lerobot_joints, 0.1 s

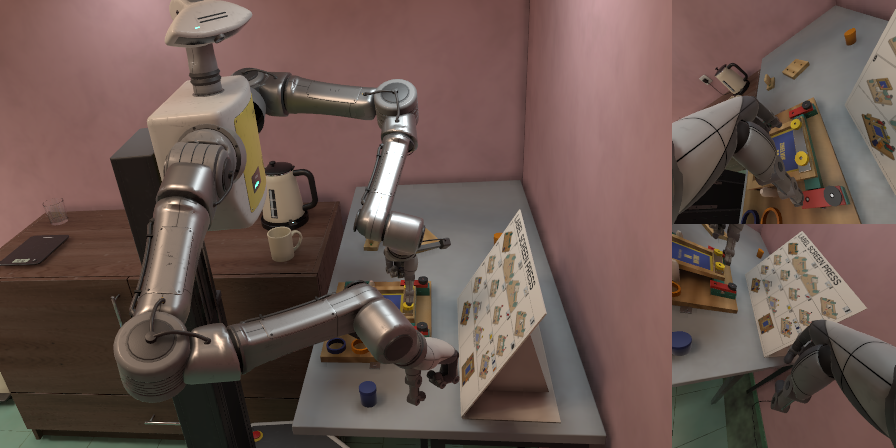R joints -9 70 -7 121 75 -51 -18, 465 -442 151, 0 0 -100, 74 67 0, 17, tips 16 27 122, 17 75 123, 7 47 80, -11 43 71. L joints 90 4 -103 95 100 -95 -154, 450 -66 135, 0 1 -100, 14 -99 -1, 73, tips 9 11 133, 17 -110 135, 7 -47 80, -11 -43 71. Torso joints 909. Base. Camera 399 -1259 922, -7 89 -45, 99 3 -11
{"right_j1.pos": -9.5, "right_j2.pos": 69.7, "right_j3.pos": -6.6, "right_j4.pos": 121.1, "right_j5.pos": 74.9, "right_j6.pos": -51.4, "right_j7.pos": -17.7, "right_grip.pos": 17, "right_thumb_x.pos": 15.9, "right_thumb_y.pos": 27.4, "right_thumb_z.pos": 121.8, "right_index_x.pos": 17.3, "right_index_y.pos": 74.6, "right_index_z.pos": 123.2, "right_middle_x.pos": 6.9, "right_middle_y.pos": 46.9, "right_middle_z.pos": 79.9, "right_ring_x.pos": -10.7, "right_ring_y.pos": 43.4, "right_ring_z.pos": 71.2, "left_j1.pos": 90.5, "left_j2.pos": 3.7, "left_j3.pos": -102.5, "left_j4.pos": 95.2, "left_j5.pos": 100.0, "left_j6.pos": -94.5, "left_j7.pos": -154.3, "left_grip.pos": 70, "left_thumb_x.pos": 8.7, "left_thumb_y.pos": 10.6, "left_thumb_z.pos": 132.9, "left_index_x.pos": 16.7, "left_index_y.pos": -110.2, "left_index_z.pos": 135.0, "left_middle_x.pos": 6.6, "left_middle_y.pos": -46.8, "left_middle_z.pos": 80.2, "left_ring_x.pos": -10.8, "left_ring_y.pos": -43.4, "left_ring_z.pos": 71.1, "t1.pos": 909.3, "forward.pos": 0.0, "left.pos": 0.0, "turn_left.pos": 0.0}

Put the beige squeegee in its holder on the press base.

{"right_j1.pos": -9.4, "right_j2.pos": 69.7, "right_j3.pos": -6.7, "right_j4.pos": 121.2, "right_j5.pos": 74.8, "right_j6.pos": -51.4, "right_j7.pos": -17.6, "right_grip.pos": 17, "right_thumb_x.pos": 16.5, "right_thumb_y.pos": 28.0, "right_thumb_z.pos": 121.8, "right_index_x.pos": 16.9, "right_index_y.pos": 74.6, "right_index_z.pos": 123.2, "right_middle_x.pos": 6.9, "right_middle_y.pos": 46.9, "right_middle_z.pos": 80.0, "right_ring_x.pos": -10.7, "right_ring_y.pos": 43.4, "right_ring_z.pos": 70.8, "left_j1.pos": 90.1, "left_j2.pos": 5.1, "left_j3.pos": -102.4, "left_j4.pos": 96.4, "left_j5.pos": 100.3, "left_j6.pos": -93.9, "left_j7.pos": -152.2, "left_grip.pos": 67, "left_thumb_x.pos": 9.7, "left_thumb_y.pos": 5.6, "left_thumb_z.pos": 133.9, "left_index_x.pos": 16.7, "left_index_y.pos": -108.2, "left_index_z.pos": 136.0, "left_middle_x.pos": 6.6, "left_middle_y.pos": -46.9, "left_middle_z.pos": 80.3, "left_ring_x.pos": -11.3, "left_ring_y.pos": -43.9, "left_ring_z.pos": 70.6, "t1.pos": 909.2, "forward.pos": 0.1, "left.pos": 0.0, "turn_left.pos": 0.0}
